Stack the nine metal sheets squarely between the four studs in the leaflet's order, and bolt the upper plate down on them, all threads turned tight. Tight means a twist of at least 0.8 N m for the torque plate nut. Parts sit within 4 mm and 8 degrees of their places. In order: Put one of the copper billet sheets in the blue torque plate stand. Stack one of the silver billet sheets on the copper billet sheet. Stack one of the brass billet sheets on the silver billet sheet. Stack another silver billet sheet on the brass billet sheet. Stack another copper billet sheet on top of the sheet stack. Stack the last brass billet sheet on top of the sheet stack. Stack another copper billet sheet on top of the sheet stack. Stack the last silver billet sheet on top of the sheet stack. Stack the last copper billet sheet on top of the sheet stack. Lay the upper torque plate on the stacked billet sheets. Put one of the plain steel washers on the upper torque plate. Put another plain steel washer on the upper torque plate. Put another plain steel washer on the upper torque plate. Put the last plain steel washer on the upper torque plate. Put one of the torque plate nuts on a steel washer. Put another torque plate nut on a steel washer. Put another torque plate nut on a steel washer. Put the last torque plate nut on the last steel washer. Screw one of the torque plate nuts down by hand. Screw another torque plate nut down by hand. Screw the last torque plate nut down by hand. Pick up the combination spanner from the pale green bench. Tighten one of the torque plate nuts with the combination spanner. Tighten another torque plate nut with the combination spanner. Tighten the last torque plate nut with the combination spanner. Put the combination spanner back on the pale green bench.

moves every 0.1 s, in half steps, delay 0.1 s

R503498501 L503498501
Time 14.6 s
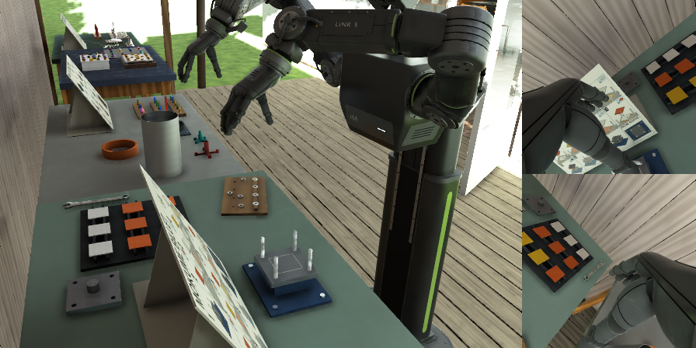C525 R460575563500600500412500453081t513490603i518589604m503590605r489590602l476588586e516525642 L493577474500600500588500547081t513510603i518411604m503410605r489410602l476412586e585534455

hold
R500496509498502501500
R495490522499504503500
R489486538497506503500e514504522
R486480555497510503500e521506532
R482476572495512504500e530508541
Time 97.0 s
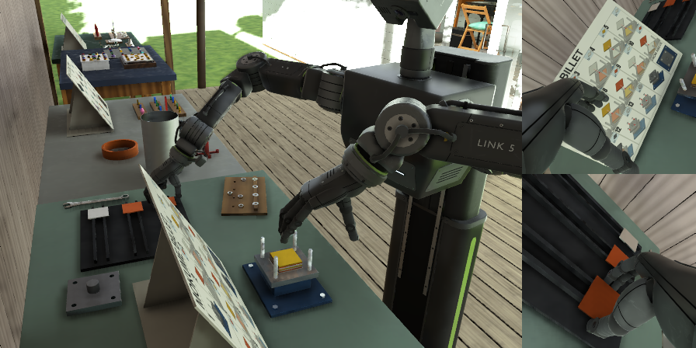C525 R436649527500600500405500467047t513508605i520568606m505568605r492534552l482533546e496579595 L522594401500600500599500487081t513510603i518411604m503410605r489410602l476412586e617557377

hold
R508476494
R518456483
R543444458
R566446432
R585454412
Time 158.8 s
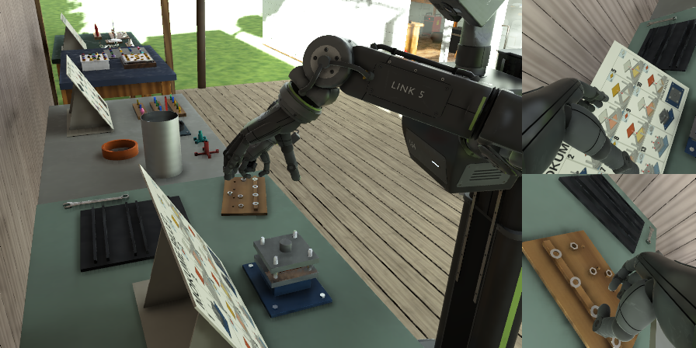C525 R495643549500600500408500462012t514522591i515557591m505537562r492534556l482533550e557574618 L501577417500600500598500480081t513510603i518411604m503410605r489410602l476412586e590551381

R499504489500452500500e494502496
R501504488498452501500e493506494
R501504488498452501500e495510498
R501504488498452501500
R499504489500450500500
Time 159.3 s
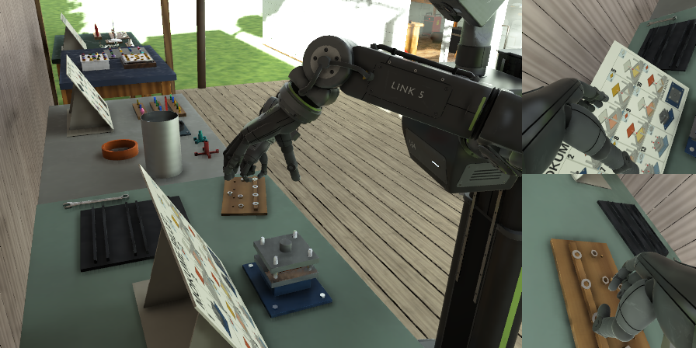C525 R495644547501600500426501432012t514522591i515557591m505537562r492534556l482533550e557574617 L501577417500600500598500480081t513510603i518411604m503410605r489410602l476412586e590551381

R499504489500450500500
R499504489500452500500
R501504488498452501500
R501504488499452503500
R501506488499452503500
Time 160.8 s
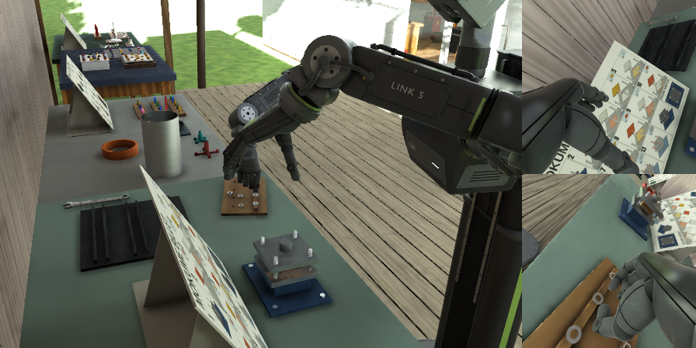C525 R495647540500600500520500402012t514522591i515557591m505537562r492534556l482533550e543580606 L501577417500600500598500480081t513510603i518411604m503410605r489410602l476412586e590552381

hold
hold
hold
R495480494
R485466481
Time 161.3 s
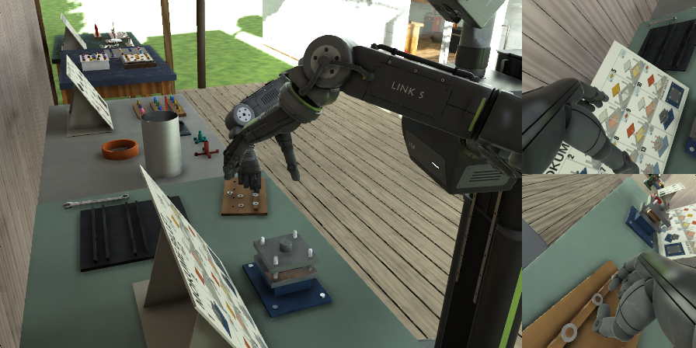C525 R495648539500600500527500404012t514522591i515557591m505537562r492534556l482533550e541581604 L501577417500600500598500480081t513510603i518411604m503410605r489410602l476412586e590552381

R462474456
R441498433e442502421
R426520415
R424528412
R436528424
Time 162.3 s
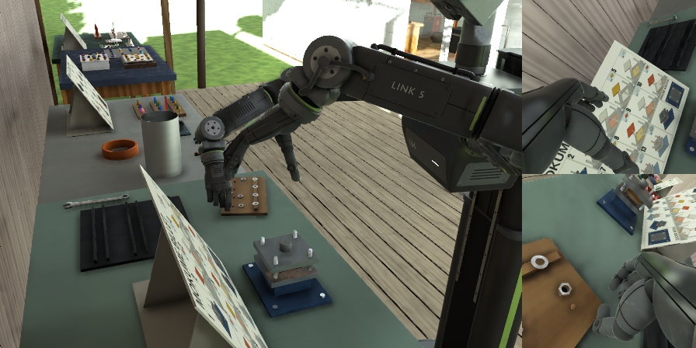C525 R476650518501600500527500404012t514522591i515557591m505537562r492534556l482533550e527585579 L501577416500600500598500480081t513510603i518411604m503410605r489410602l476412586e590551381

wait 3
R501498502
R502498504
hold
hold
R508482503
R516468506
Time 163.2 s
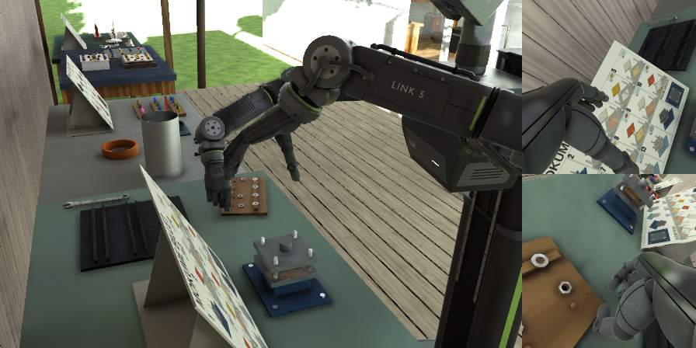C525 R476650519500600500527500404012t514522591i515557591m505537562r492534556l482533550e527585579 L501577417500600500598500480081t513510603i518411604m503410605r489410602l476412586e590551381

R542468516
R571480525e529474568
R592498533e539482581
R596508533e541486576
R583512528e536494560
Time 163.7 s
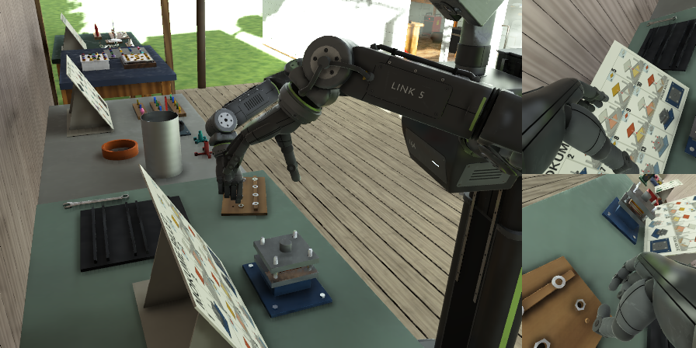C525 R485646522499600500527500404012t514522591i515557591m505537562r492534556l482533550e531581589 L501577416500600500598500480081t513510603i518411604m503410605r489410602l476412586e590551381

R563510522e528496542
R539508513
hold
hold
hold
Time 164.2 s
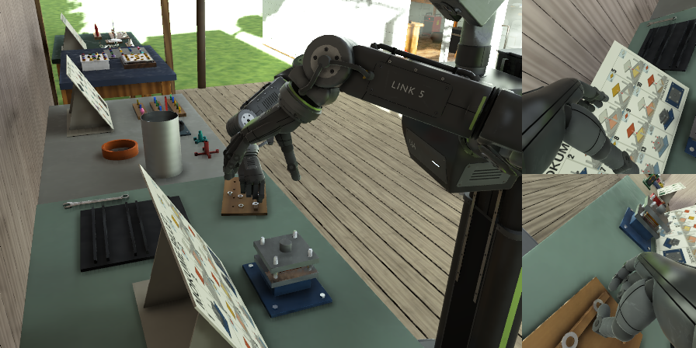C525 R497648526500600500527500404012t514522591i515557591m505537562r492534556l482533550e536580598 L501577417500600500598500480081t513510603i518411604m503410605r489410602l476412586e590551381

R503498501
hold
R501488497
R495472489
R481470467
R463486438
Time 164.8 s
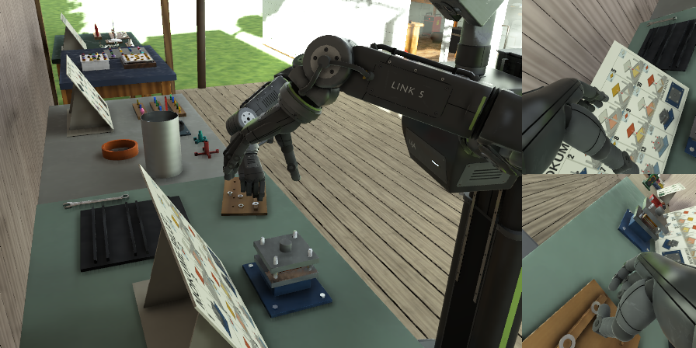C525 R497645525500600500527500404012t514522591i515557591m505537562r492534556l482533550e536579598 L501577417500600500598500480081t513510603i518411604m503410605r489410602l476412586e590551381

R449508413
R443524401e446520393
R448530405
R458526423
R471518447
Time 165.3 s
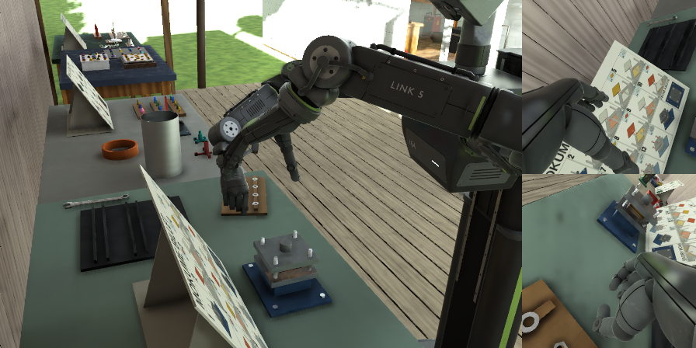C525 R486648508501600500527500404012t514522591i515557591m505537562r492534556l482533550e527582582 L501577416500600500598500480081t513510603i518411604m503410605r489410602l476412586e590551381

hold
R495502489499500503500
hold
hold
R503500501
hold
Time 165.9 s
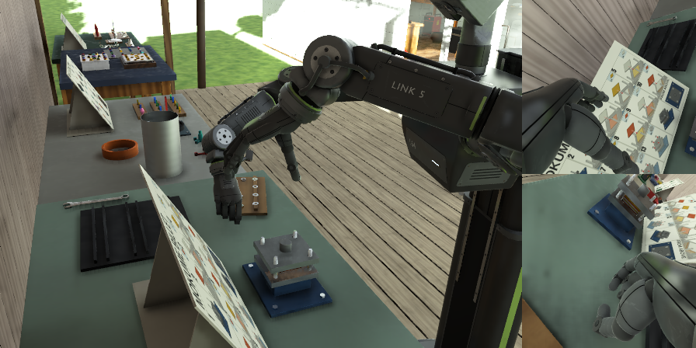C525 R483650503500600500527500404012t514522591i515557591m505537562r492534556l482533550e525584574 L501577416500600500598500480081t513510603i518411604m503410605r489410602l476412586e590551381

hold
R506482508500496500500
R509466516500488500500
R515462528500478500500
R522472538500468500500
R526488547500460500500
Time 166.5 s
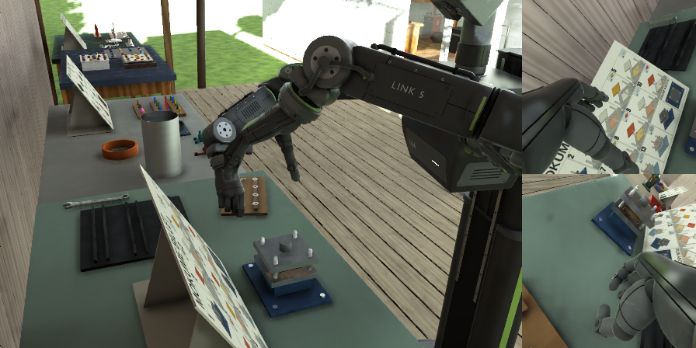C525 R485645505500600500535500406012t514522591i515557591m505537562r492534556l482533550e525582576 L501577416500600500598500480081t513510603i518411604m503410605r489410602l476412586e590551381

R529500553500456500500e504500514
R529506555500454500500
R531508554500454500500
R531508554502454499500
R531510554502454499500e504496509
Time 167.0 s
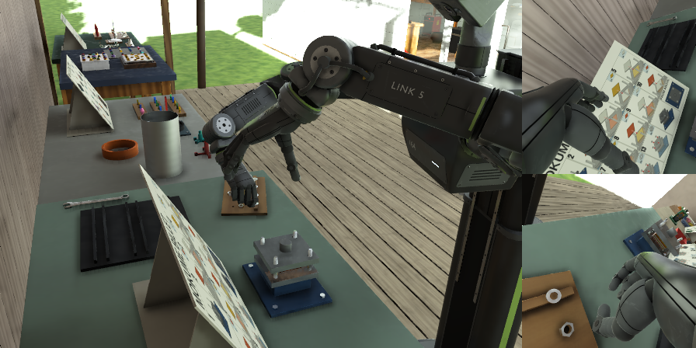C525 R490646516499600499562500421012t514522591i515557591m505537562r492534556l482533550e527582580 L501577416500600500598500480081t513510603i518411604m503410605r489410602l476412586e590551381

R529510553502454499500e503490505
R528508551501458497500e502480504
R524506542499464498500e501480502
R519504531499472498500e499486498
R511502519e498492496
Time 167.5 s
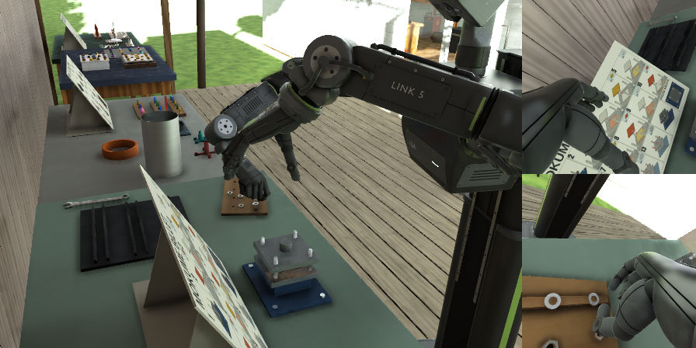C525 R495647526500600499582500443012t514522591i515557591m505537562r492534556l482533550e528580582 L501577417500600500598500480081t513510603i518411604m503410605r489410602l476412586e590551381

R507500510502492499500
hold
hold
hold
R503484501500508500500e500488504
R503470501500516500500e505478511
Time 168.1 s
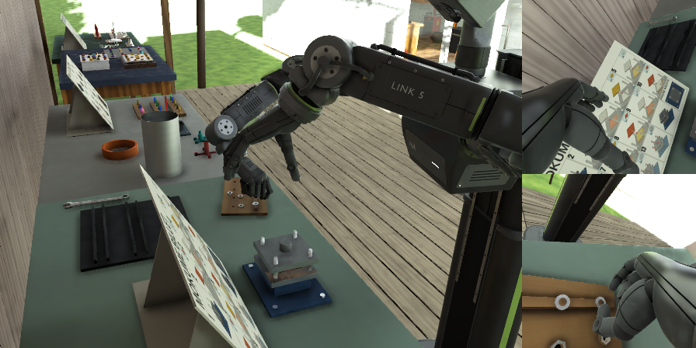C525 R496648527500600500585500447012t514522591i515557591m505537562r492534556l482533550e527579582 L501577417500600500598500480081t513510603i518411604m503410605r489410602l476412586e590551381

R503466501500528500500e510476522
R503470501500538500500e517480532
R501480502500546500500e518486536
R501486502498550501500e519490537
R501492502498550501500
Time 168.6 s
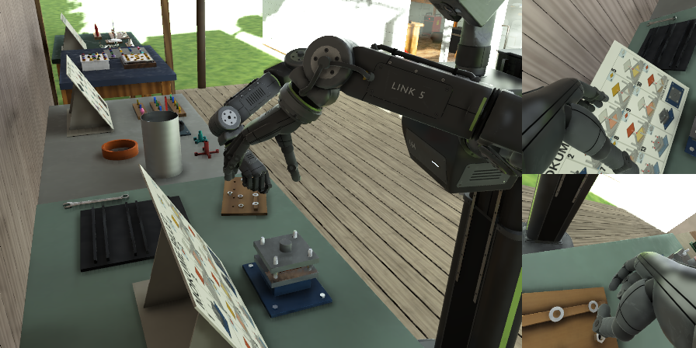C525 R497642527500600500573500431012t514522591i515557591m505537562r492534556l482533550e530574587 L501577416500600500598500480081t513510603i518411604m503410605r489410602l476412586e590551381

R501496502498550501500
R503498501500550500500
R503500501500550500500
R503500501500550500500e520490528
R501502502498550501500
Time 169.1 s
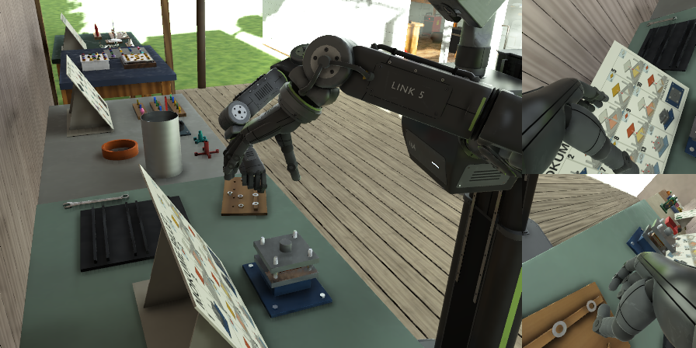C525 R496642527500600500544500410012t514522591i515557591m505537562r492534556l482533550e534573595 L501577417500600500598500480081t513510603i518411604m503410605r489410602l476412586e590551381

R503504501498550501500
R503510501498548501500
R503516501500540500500
R503520501499530498500
hold
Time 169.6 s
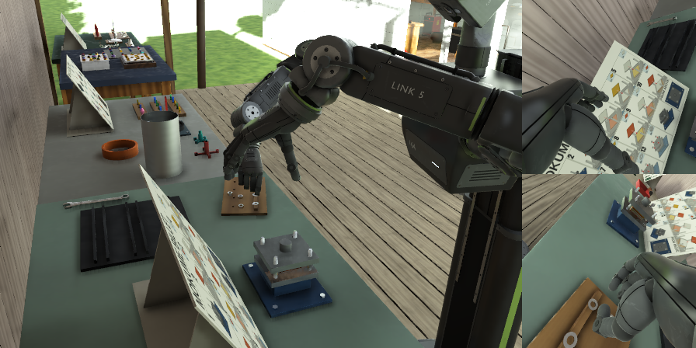C525 R496643527500600500510500401012t514522591i515557591m505537562r492534556l482533550e538571600 L501577417500600500598500480081t513510603i518411604m503410605r489410602l476412586e590551381

hold
R503502501
hold
hold
hold
R502512499501500502500
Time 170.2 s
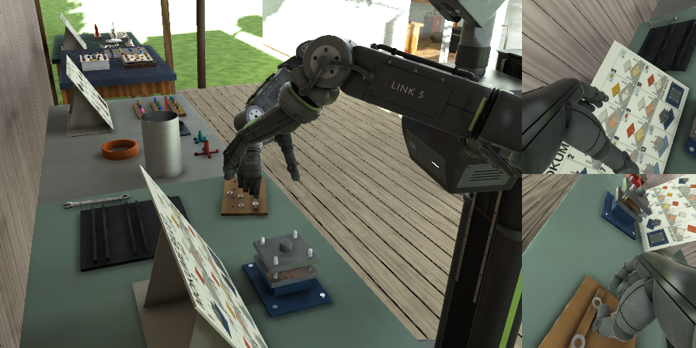C525 R496645527501600500503500400012t514522591i515557591m505537562r492534556l482533550e539571601 L501577417500600500598500480081t513510603i518411604m503410605r489410602l476412586e590551381

R504524498
R504532498501502502500
R502530499
R502520499
hold
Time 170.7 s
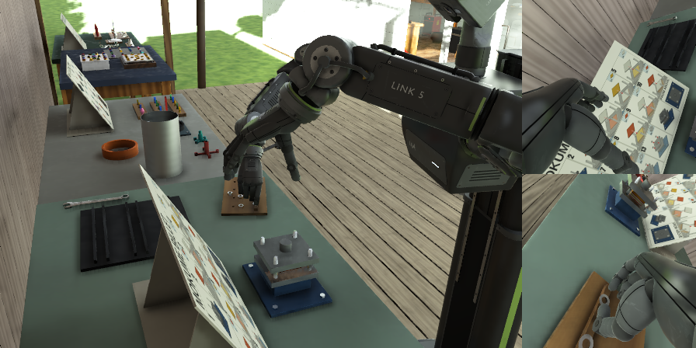C525 R497650527500600500502500400012t514522591i515557591m505537562r492534556l482533550e538574600 L501577417500600500598500480081t513510603i518411604m503410605r489410602l476412586e590551381

R503502501
R503500501
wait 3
R503500501
hold
R503502501
Rt500505499i500496500
hold
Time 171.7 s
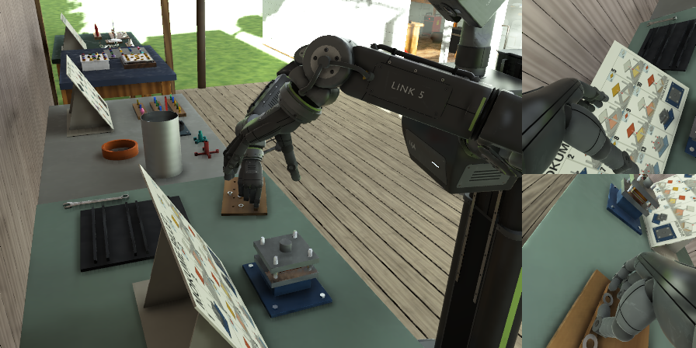C525 R497652527500600500502500400011t514523591i515557591m505537562r492534556l482533550e538574600 L501577417500600500598500480081t513510603i518411604m503410605r489410602l476412586e590551381

Ri500495501
Rt501502500i501495500
Ri501495500
Rt500497500i500499499
Rt500500499i500498499m500500499r500500499l500500499
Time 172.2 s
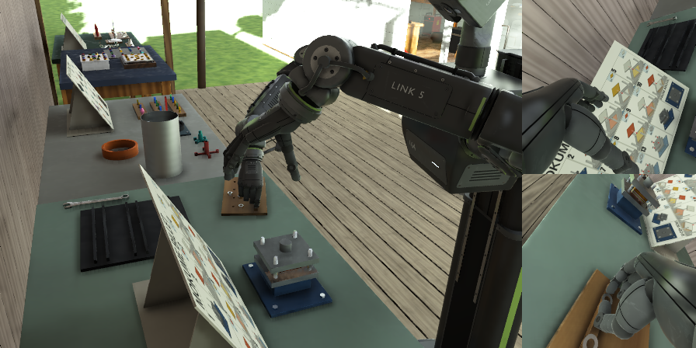C525 R497652527500600500502500400005t515526591i515551592m505537562r492534556l482533550e538575600 L501577417500600500598500480081t513510603i518411604m503410605r489410602l476412586e590551381

R500502500m500500497r500500498l500500498
Rt500502499i500497499r500500497
R502502499m500500497l501500498
R503502501m500500498r500500498
Rm500500498r500501498l500501498
hold
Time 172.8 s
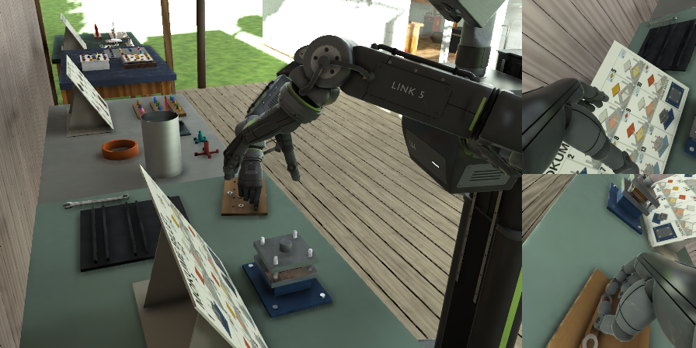C525 R496652527500600500502500400005t514526590i515550591m505537558r492534552l483533547e538575600 L501577417500600500598500480081t513510603i518411604m503410605r489410602l476412586e590551381

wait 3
R503490501
R502478499
R504458489
R504444474
R506438440e481460467
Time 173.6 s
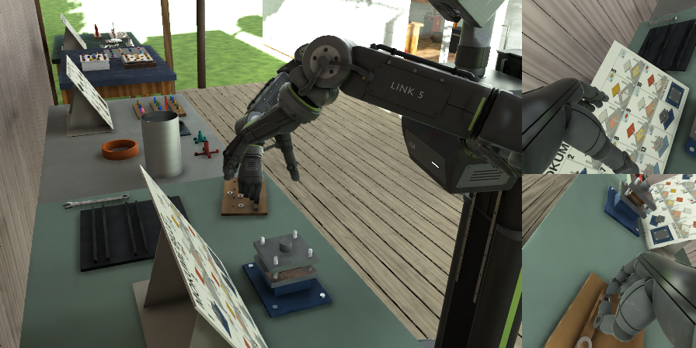C525 R497648526500600500502500400005t514526590i515550591m505537557r492534551l482534546e538574600 L501577417500600500598500480081t513510603i518411604m503410605r489410602l476412586e590551381

R508440406
R509444381
R509446371
R510446368e459460402
R512448367498498501500e464462398
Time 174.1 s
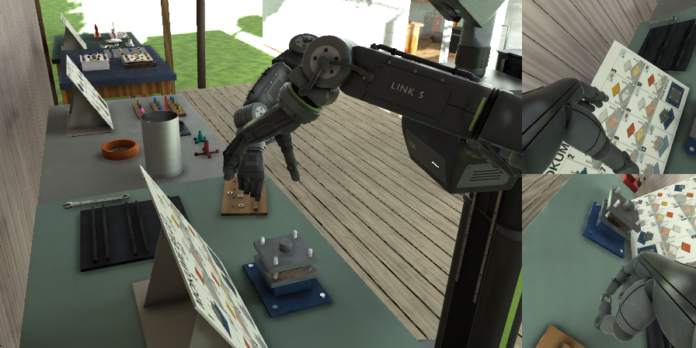C525 R498636506500600501502501400005t514526590i515550591m505537557r492534551l482534546e532565589 L501577416500600500598500480081t513510603i518411604m503410605r489410602l476412586e590551381

R512448369e470466395
R512452367e474474391
R512458367e479482387
R511466365e485486381
R511478365e491496379
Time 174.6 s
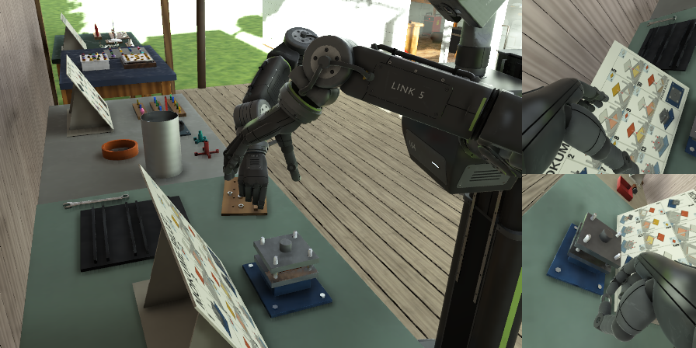C525 R500627478500600501503501400005t514526590i515550591m505537557r492534551l482534546e526558567 L501577416500600500598500480081t513510603i518411604m503410605r489410602l476412586e590551381

R511488370
R510498392
R507506420
R503506454
hold
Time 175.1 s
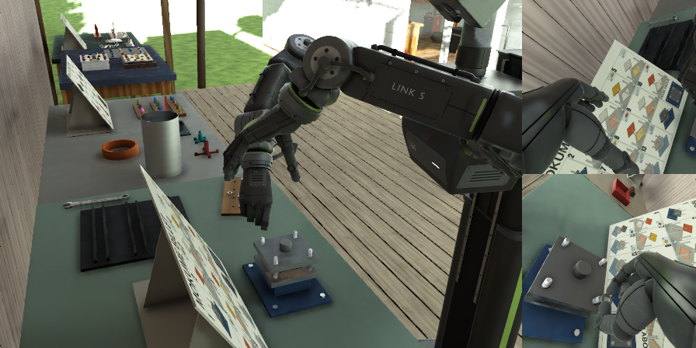C525 R501625454500600501503501400005t514526590i515550591m505537557r492534551l482534546e525559545 L501577416500600500598500480081t513510603i518411604m503410605r489410602l476412586e590551381

hold
hold
hold
hold
R501508502
R501518502
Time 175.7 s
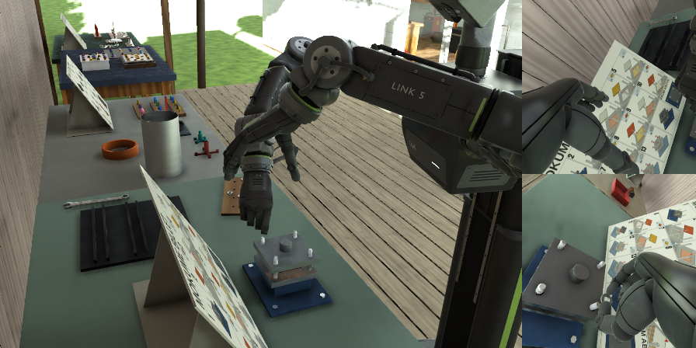C525 R501626453500600500503500400005t514526590i515550591m505537557r492534551l482534546e525560542 L501577416500600500598500480081t513510603i518411604m503410605r489410602l476412586e590551381

R499524503
R498524501
R501518502
hold
hold
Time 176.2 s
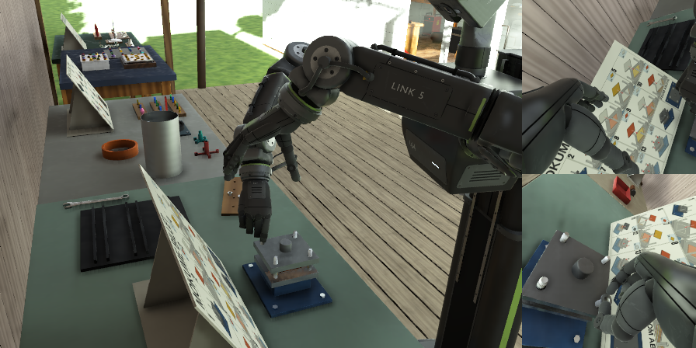C525 R501630453500600500503500400005t514526590i515550591m505537557r492534551l482534546e524563542 L501577416500600500598500480081t513510603i518411604m503410605r489410602l476412586e590551381

hold
R501498502
hold
hold
R502504504
R502510504
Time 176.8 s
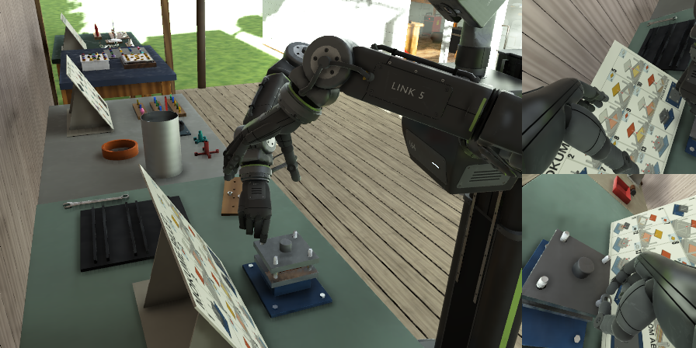C525 R501631453500600500503500400005t514526590i515550591m505537557r492534551l482534546e524563541 L501577416500600500598500480081t513510603i518411604m503410605r489410602l476412586e590551381

R502514504e499508494
R501516502e499508489
R503512501
hold
hold
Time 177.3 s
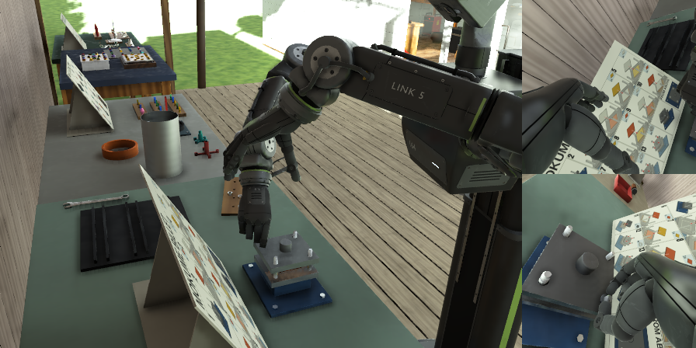C525 R501634453500600500503500400005t514526590i515550591m505537557r492534551l482534546e524564541 L501577416500600500598500480081t513510603i518411604m503410605r489410602l476412586e590551381

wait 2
Rt500501500i500499500
Rt500499500i500499500
Ri500501500
Rt500498500i500502500
Rt500496500i499506500m500500501r500500501l500500501
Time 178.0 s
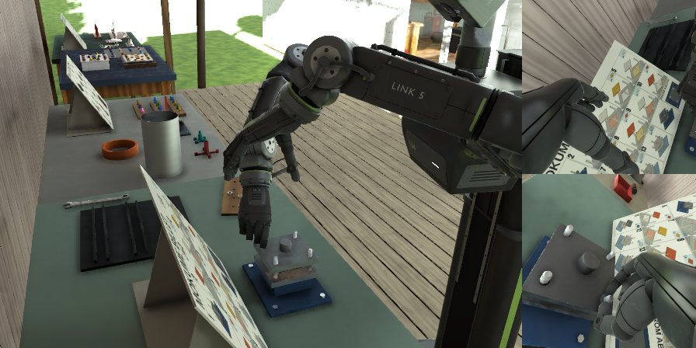C525 R501634453500600500503500400006t514525590i515549592m505537557r492534551l482534546e524564541 L501577416500600500598500480081t513510603i518411604m503410605r489410602l476412586e590551381

Rt500498500i499506500m500500503r500500502
Rm500500504r500499502l500499502
Rr500499502l500499502
Rm500500502r500500502
Rl500500502
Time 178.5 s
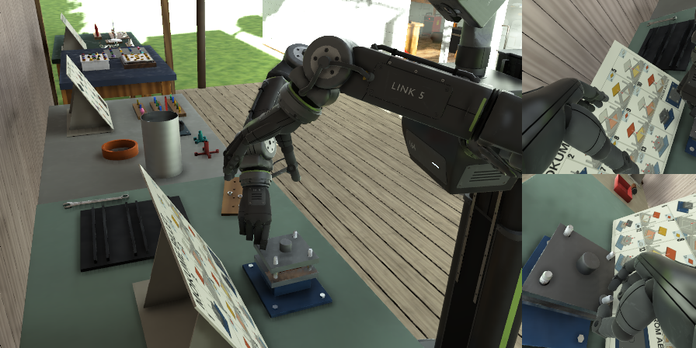C525 R501634453500600500503500400012t514522590i514556592m505536561r492533554l482533549e524564541 L501577416500600500598500480081t513510603i518411604m503410605r489410602l476412586e590551381

hold
Rr500500501
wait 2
R503476505
R502456514
R500444544
R496450579
R497470609e501476598
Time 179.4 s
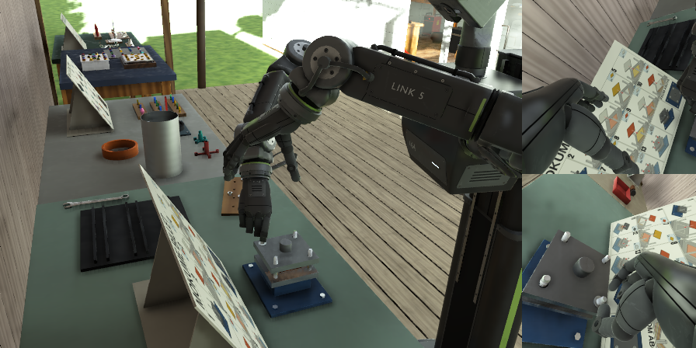C525 R501629455499600500503500400011t514522590i514556592m505536562r492534555l482533550e524561544 L501577416500600500598500480081t513510603i518411604m503410605r489410602l476412586e590551381

R496488625e506482609
R495506632e510496612
R495518634e513508611
R495524634
R495530634
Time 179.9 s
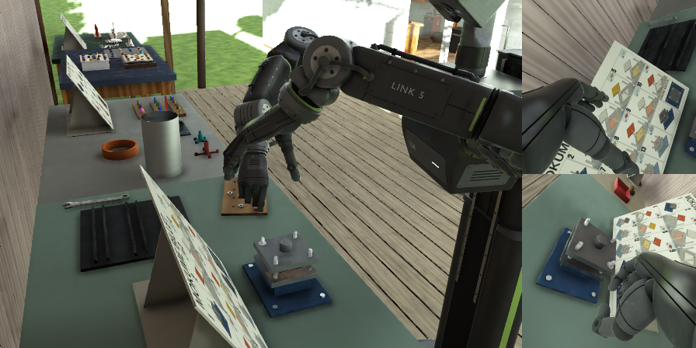C525 R499626478499600499503499400011t514522590i514556592m505536562r492534555l482533550e526557566 L501577416500600500598500480081t513510603i518411604m503410605r489410602l476412586e590551381

R495532634
R497536633e532534600
R496536631e539530594
R496536631e543530588
R495536632e545536583
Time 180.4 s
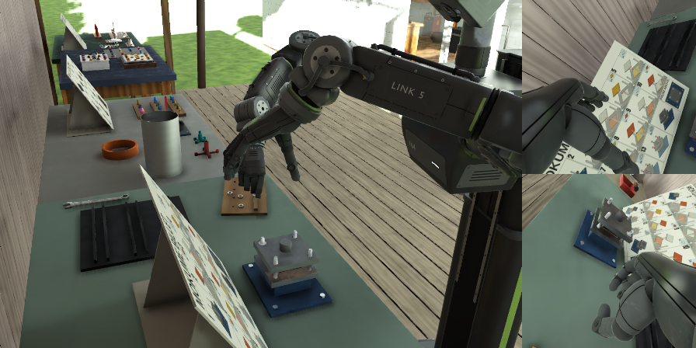C525 R498633505499600499503499400011t514522590i514556592m505536562r492534555l482533550e532563588 L501577417500600500598500480081t513510603i518411604m503410605r489410602l476412586e590551381

R496536631e549534579
R497536627
R497538618
R498540591
R498540563502502499500
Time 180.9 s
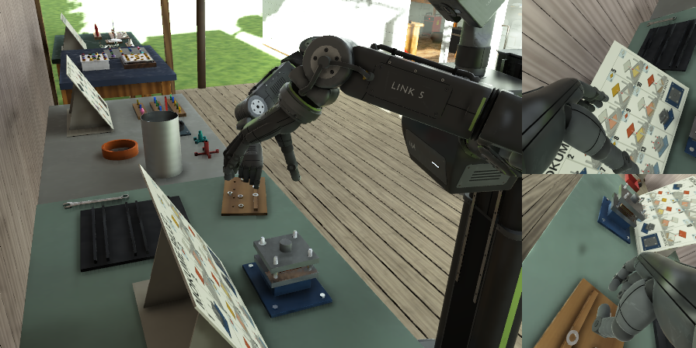C525 R497640532499600499503499400011t514522590i514556592m505536562r492534555l482533550e542570605 L501577417500600500598500480081t513510603i518411604m503410605r489410602l476412586e590551381

R500530533
hold
hold
R503500501
hold
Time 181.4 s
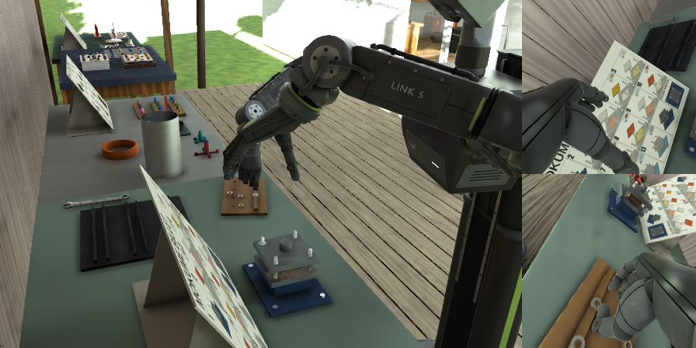C525 R496646540500600500502500400011t514522590i514556592m505536562r492534555l482533550e545574608 L501577417500600500598500480081t513510603i518411604m503410605r489410602l476412586e590551381

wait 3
R502498499
hold
hold
R502512499
R502524499500498500500
R502532499
R504530498e488510488
R504520498
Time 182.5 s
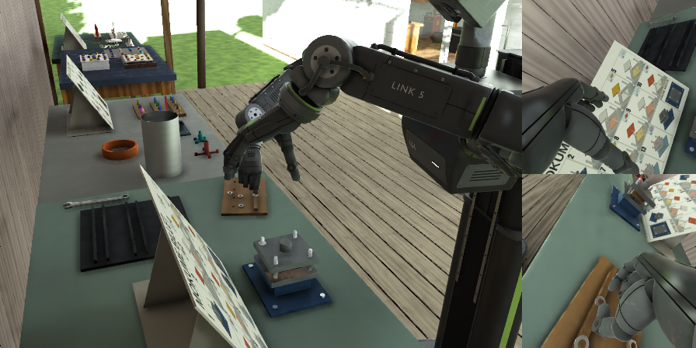C525 R496649539500600500503500400011t514522590i514556592m505536562r492534555l482533550e544575607 L501577417500600500598500480081t513510603i518411604m503410605r489410602l476412586e590551381

hold
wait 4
R501500502
hold
R501502502
hold
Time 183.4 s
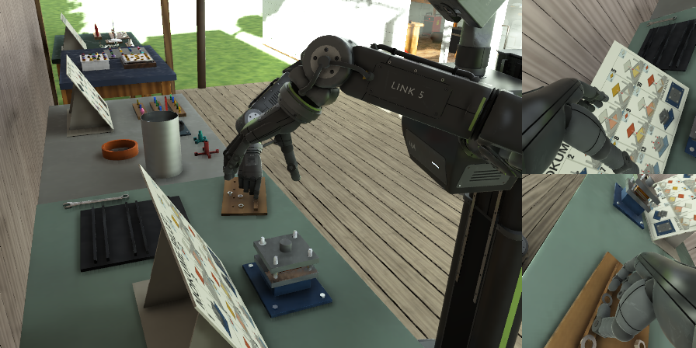C525 R496652539500600500503500400011t514522590i514556592m505536562r492534555l482533550e543576606 L501577417500600500598500480081t513510603i518411604m503410605r489410602l476412586e590551381

R503502501
R503502501t500505500i500495500
hold
hold
Ri500496500
Rt500501500i500496500
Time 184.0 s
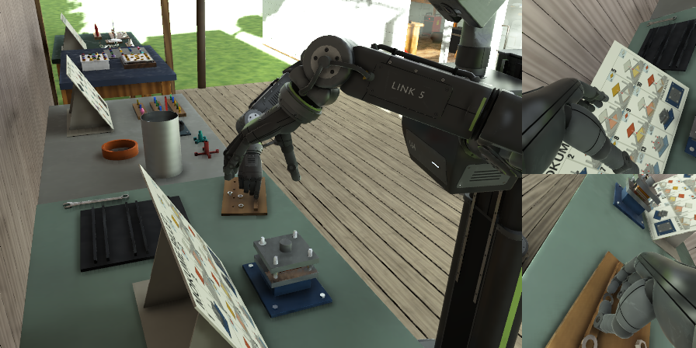C525 R496652539500600500503500400005t514527590i515552591m505536562r492534555l482533550e543576606 L501577417500600500598500480081t513510603i518411604m503410605r489410602l476412586e590551381

Rt500498500i500499500
Rt500500499i500499499m500500499r500500498l501500498
Rm500500498
Rt500502499i500497499m500500497r500500497
Rl500500498
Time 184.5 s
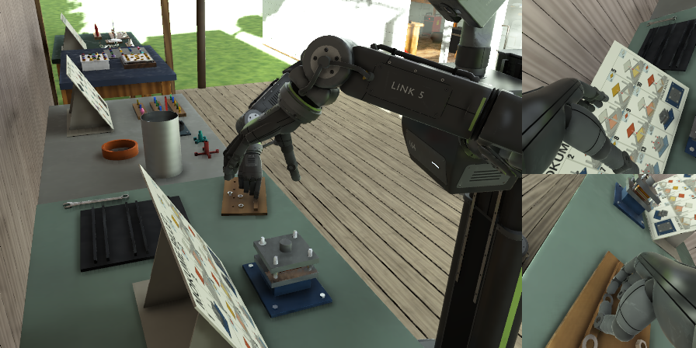C525 R496652539500600500503500400005t514526590i515551591m505536560r492534554l482533549e543576606 L501577417500600500598500480081t513510603i518411604m503410605r489410602l476412586e590551381

Rm500500498
Rr499501498
Rm500500499l500501499
hold
R503498501
R503490501
R502480499
R502462490
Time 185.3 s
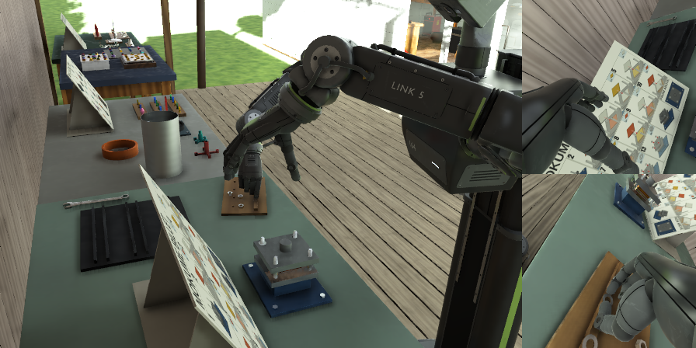C525 R496652539500600500503500400005t514526590i515550591m506536558r491535551l482534546e543576606 L501577417500600500598500480081t513510603i518411604m503410605r489410602l476412586e590551381

R503448477
R505444445500496500500
R511446414500494500500e466472459
R515452388499492498500e452468438
R516454376497490499500e450464428
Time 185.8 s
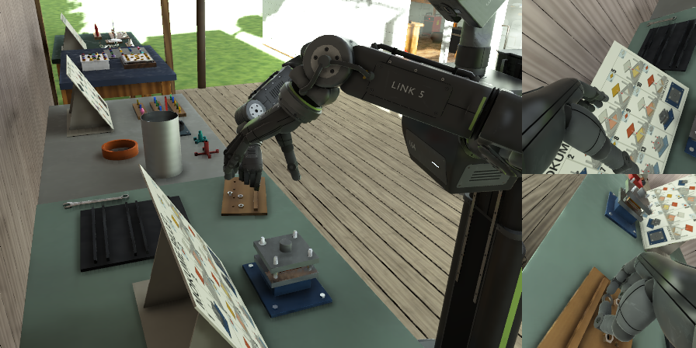C525 R497643532500600500504500400005t514526590i515550591m506536558r491535551l482534546e542572604 L501577417500600500598500480081t513510603i518411604m503410605r489410602l476412586e590551381

R514456373498490501500
R516456372498490501500
R516456372500492500500
R517456373498492501500e458476405
R517458373498490501500e463476400
